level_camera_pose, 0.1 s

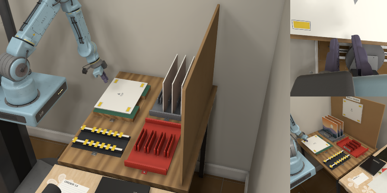R -254 1080 1617, 43 90 -13, -3 -13 -99, 20. Base. Camera 1181, -2 60 80, 100 4 0
R437770654543590487497487401020 B500500500

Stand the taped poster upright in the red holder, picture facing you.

R434770652552583481503476403020
